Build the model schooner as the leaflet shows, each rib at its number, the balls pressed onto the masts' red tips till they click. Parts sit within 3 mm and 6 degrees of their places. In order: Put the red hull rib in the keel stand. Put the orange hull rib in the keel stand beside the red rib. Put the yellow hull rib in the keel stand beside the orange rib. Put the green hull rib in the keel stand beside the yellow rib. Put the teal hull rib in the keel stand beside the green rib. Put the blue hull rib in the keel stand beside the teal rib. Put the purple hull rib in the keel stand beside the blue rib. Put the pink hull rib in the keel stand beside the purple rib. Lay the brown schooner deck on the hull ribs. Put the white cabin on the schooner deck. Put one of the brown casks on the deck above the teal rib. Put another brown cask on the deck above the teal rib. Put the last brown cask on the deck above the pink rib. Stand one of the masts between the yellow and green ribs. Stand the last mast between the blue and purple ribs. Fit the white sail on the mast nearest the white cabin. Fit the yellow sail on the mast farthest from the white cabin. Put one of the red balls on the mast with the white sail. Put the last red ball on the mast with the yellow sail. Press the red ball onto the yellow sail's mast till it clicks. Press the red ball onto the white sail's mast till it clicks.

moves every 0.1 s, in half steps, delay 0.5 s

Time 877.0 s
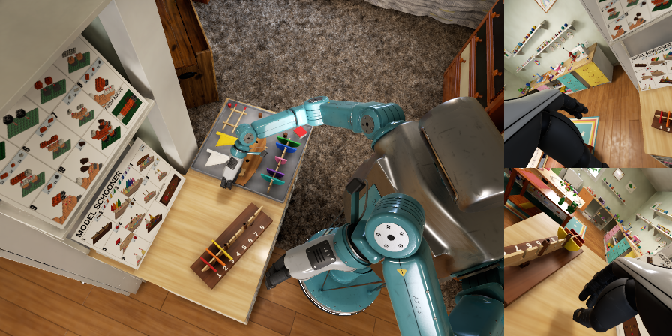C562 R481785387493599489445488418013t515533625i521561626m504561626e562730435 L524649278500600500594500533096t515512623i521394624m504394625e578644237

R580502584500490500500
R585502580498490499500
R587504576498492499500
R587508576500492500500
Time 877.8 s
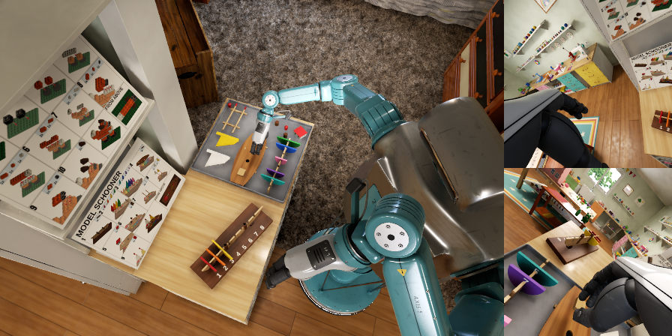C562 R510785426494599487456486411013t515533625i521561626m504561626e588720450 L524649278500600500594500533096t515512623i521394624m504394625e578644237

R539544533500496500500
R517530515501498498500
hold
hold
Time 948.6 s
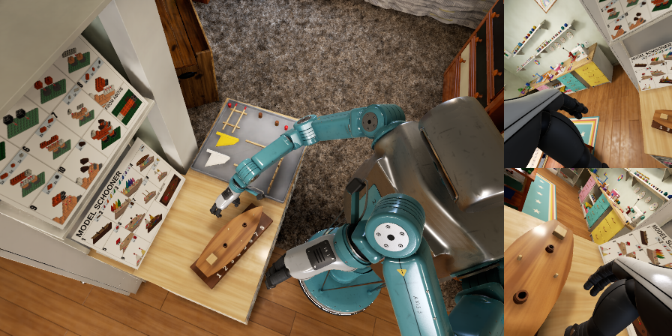C562 R478786360501600500412501453060t515509625i521584625m504584626e554737418 L524649278500600500594500533096t515512623i521394624m504394625e578644237

R554504596500536500500
R558504594501536498500
R563506592501536498500
R568506588502536501500
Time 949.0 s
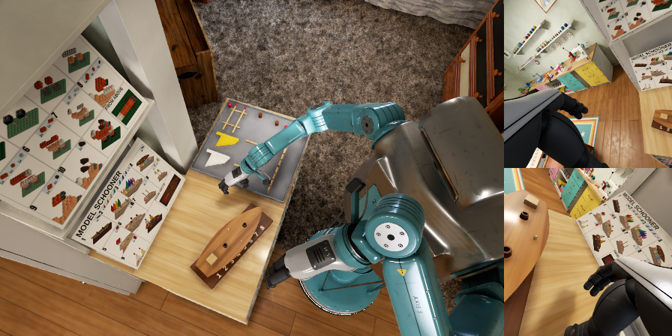C562 R485787382501600499403501477060t515509625i521584625m504584626e567735432 L524649278500600500594500533096t515512623i521394624m504394625e578644237

R573506584502536501500
R577506582501536498500
R578504580501536498500e587486499
R580504577503536499500e587486492
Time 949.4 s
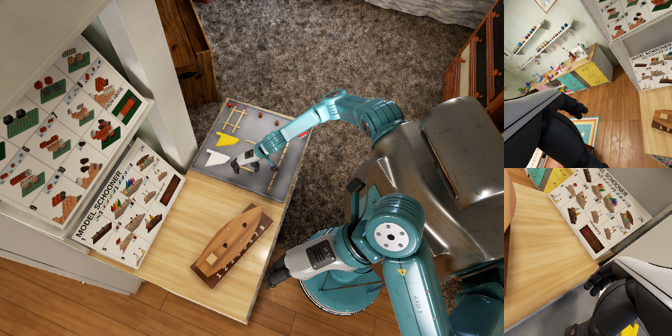C562 R497788403501600499400501503060t515509625i521584625m504584626e582730442 L524649278500600500594500533096t515512623i521394624m504394625e578644237

R581504575503536499500e587488485
R583506576500536500500e582486480
R583506576500536500500e577484477
R581508575502536501500e572484474
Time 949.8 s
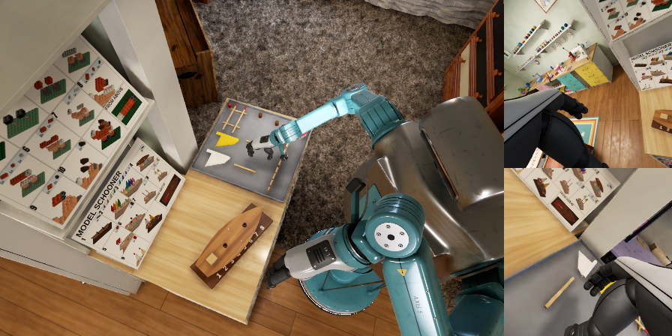C562 R511788421500600499404501529060t515509625i521584625m504584626e600727445 L524649278500600500594500533096t515512623i521394624m504394625e578644237

R581512575503534499500e565490467
R579518574501532498500e561508450
R577528573500528500500
R573538565500524500500e538514453
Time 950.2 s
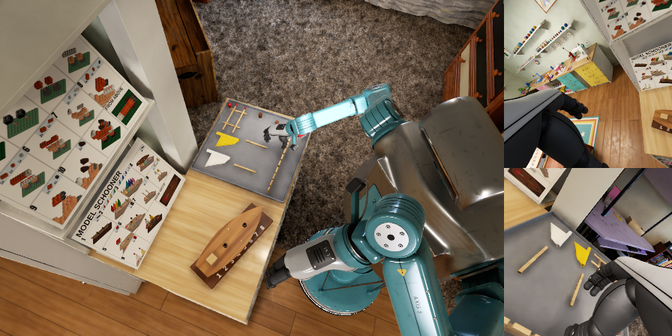C562 R528789437500600500415501553060t515509625i521584625m504584626e618724443 L524649278500600500594500533096t515512623i521394624m504394625e578644236

R553546548501516498500e520526456
R530548528500510500500
R512532512
hold
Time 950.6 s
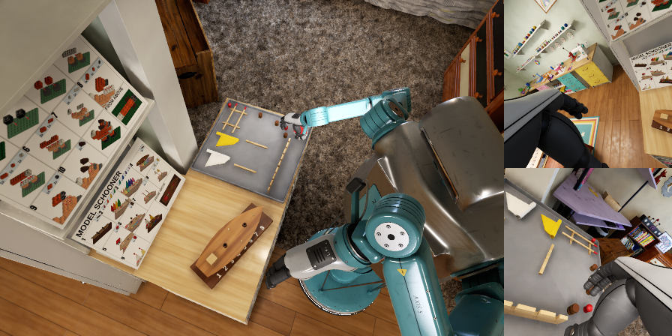C562 R543791451500600500429500570060t515509625i521584625m504584626e633722436 L524649278500600500594500533096t515512623i521394624m504394625e578644237

hold
hold
R503508499503502499500
R505516499
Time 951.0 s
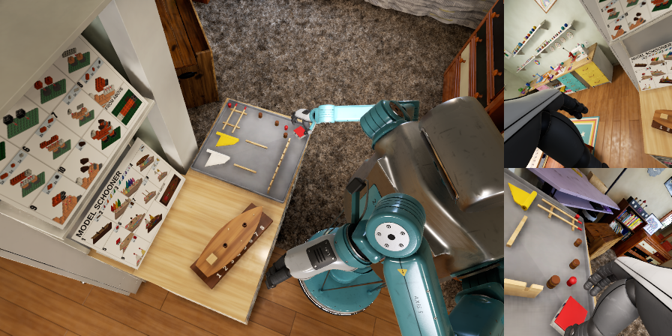C562 R557800464500600500441500581060t515509625i521584625m504584626e638727427 L524649278500600500594500533096t515512623i521394624m504394625e578644237

R503524499
R502528501
R500530500
R500528500
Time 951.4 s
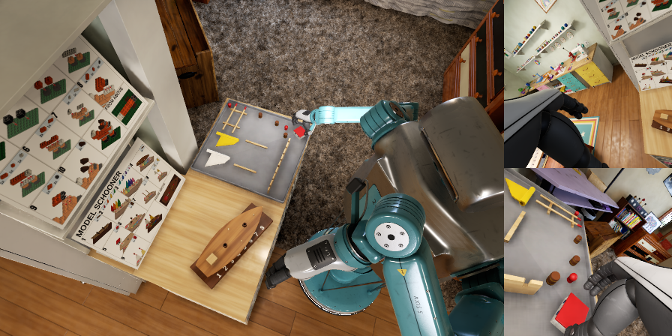C562 R557802464500600500441500581060t515509625i521584625m504584626e638727427 L524649278500600500594500533096t515512623i521394624m504394625e578644237

R500520500
R500512500
R500506500
hold
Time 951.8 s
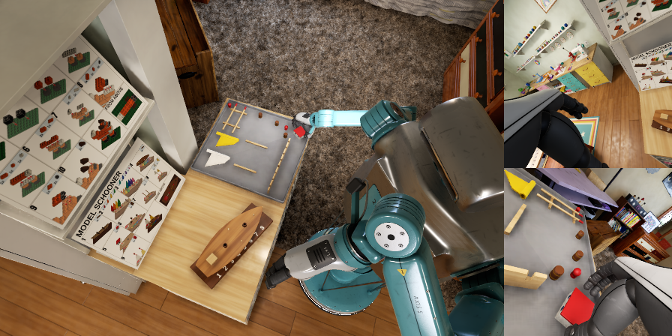C562 R558807464500600501442499581060t515509625i521584625m504584626e637730425 L524649278500600500594500533096t515512623i521394624m504394625e578644237

hold
Rt500503500i500497501m500497500
Rt500505500i500495500m500495500
Ri500495500m500495500
